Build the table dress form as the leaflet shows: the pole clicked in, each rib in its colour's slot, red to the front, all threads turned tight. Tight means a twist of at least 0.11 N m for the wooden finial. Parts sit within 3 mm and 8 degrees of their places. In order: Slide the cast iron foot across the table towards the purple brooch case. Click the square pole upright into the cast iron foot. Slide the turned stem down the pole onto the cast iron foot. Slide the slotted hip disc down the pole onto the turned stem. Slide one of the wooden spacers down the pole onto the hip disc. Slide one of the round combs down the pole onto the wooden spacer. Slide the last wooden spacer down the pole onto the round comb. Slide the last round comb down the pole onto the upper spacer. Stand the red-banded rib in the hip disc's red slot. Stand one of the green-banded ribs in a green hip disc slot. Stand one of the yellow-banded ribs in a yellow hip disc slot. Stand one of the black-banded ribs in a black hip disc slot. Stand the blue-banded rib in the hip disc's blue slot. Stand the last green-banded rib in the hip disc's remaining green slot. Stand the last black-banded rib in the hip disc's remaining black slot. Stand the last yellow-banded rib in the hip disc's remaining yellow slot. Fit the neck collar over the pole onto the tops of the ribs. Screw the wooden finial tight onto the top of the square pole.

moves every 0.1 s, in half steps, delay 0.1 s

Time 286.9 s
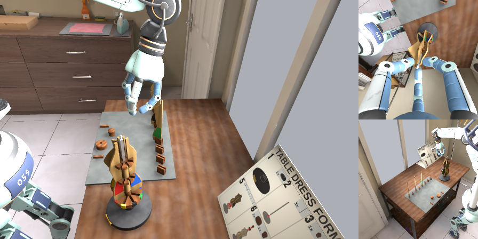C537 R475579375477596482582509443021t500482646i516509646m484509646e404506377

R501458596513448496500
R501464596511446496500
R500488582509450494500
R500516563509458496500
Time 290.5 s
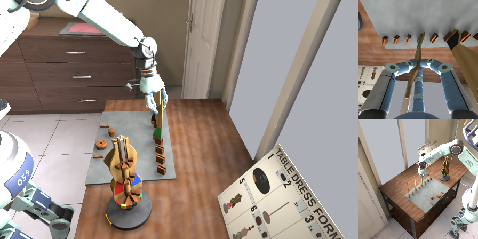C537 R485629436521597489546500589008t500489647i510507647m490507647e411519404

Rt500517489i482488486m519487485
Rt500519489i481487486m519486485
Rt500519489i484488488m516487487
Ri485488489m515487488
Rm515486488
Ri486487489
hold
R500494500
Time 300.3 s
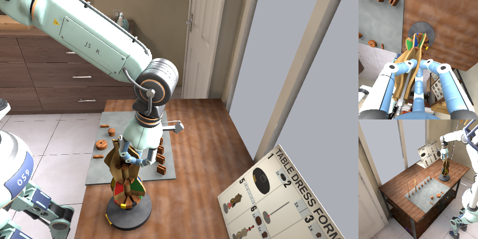C537 R477610351478597507485504401002t500489646i506505644m494506644e414514361

Rt500496500m496502500
hold
Rt500498500i502501501m496501501
Rt500498500i504501502m496501501
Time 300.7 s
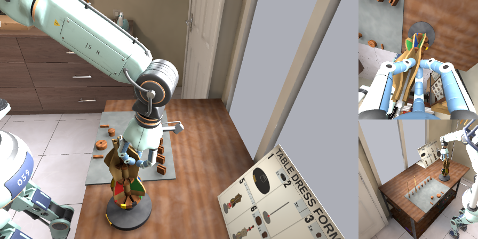C537 R477611351478597507485504401011t500484646i510507644m490508645e414514361

Ri504501502m496501501
R500500498i504501501m496501501
Ri503501501
R500500498
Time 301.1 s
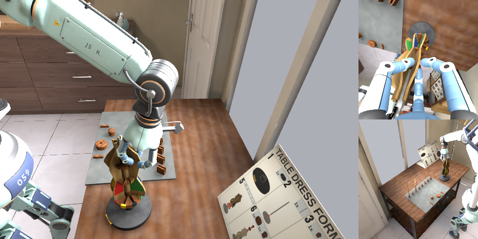C537 R477611351478597507485504401017t500482646i513508646m486509646e414514361

hold
hold
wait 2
R500466500
R500432500
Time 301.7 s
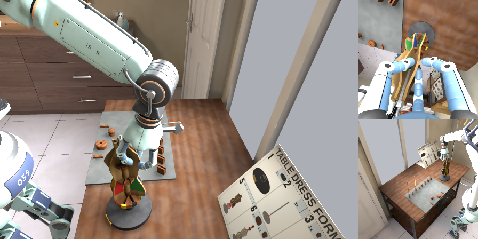C537 R478608350478597507485504401019t500482646i515509646m485509646e413513361

R498416500
R502420498500498500500t500499500i501500500m499500500
R524434493500488498500
R545456491503474495500
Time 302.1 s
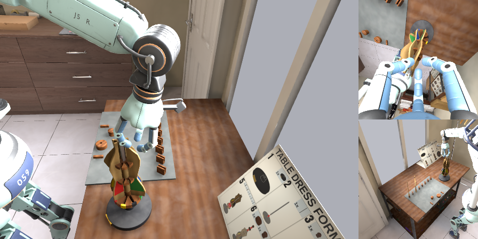C537 R479591350479598506489504401020t500482646i516509646m484509646e410510362

R546488513505458493500
R532510543506448491500
R508520573506446489500
R488524593504446489500
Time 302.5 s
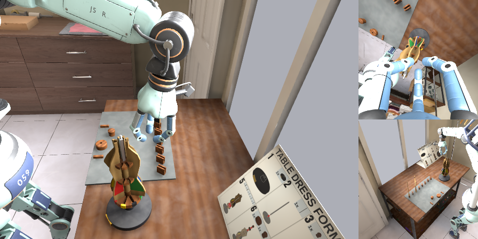C537 R486590355483598504520507402021t500481646i516509646m484509646e413513363

R478524600504446489500
R475526603504446491500
R478526602504446491500
R478524600502446490500
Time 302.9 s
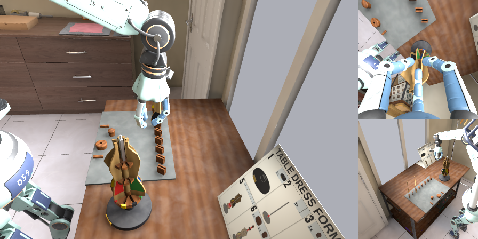C537 R482596377489599501558507419021t500481646i516509646m484509646e407508372

R478524602502446492500
R478524602502448492500
R478526600502448492500
R476526599500448492500
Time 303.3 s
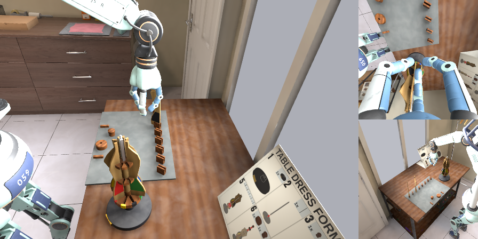C537 R477602399496600498586502449021t500481646i516509646m484509646e403505381

R478526600499448494500
R478524600497446495500
R478526600495446495500
R478526602497448493500
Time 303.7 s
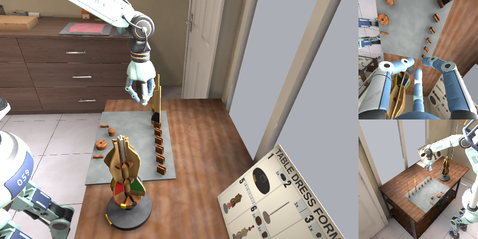C537 R472607421502600495599497488021t500481646i516509646m484509646e401506389

R478526600497448495500
R479524598495446495500
R478526602493446495500
R478526602493448495500
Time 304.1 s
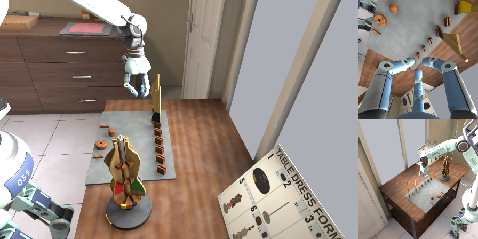C537 R467614446509599492594494533021t500481646i516509646m484509646e401511403

R478526602493446495500
R481524598491446496500
R489524587489446496500
R504522572489444496500
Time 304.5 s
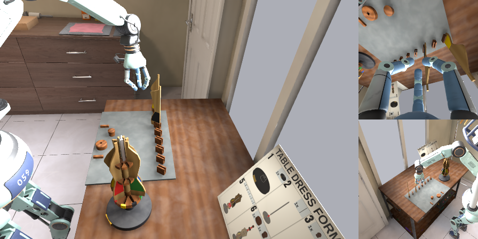C537 R463619467516598490572495569021t500481646i516509646m484509646e401518416

R533514529490448498500
R553506492490454498500
R540502483495472497500
hold
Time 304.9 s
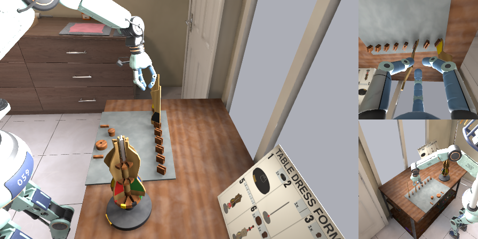C537 R471621470521597489548500588021t500481646i516509646m484509646e404523420

hold
hold
R517510487500500502500
R533520478
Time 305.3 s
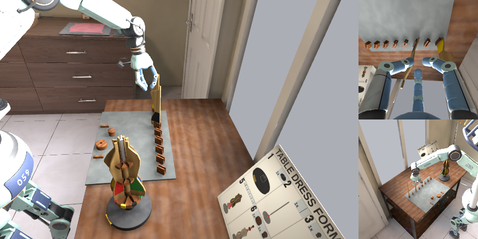C537 R472621469522597489546500589021t500481646i516509646m484509646e404523419

R537522477500500502500
R534516480
R519510487
hold
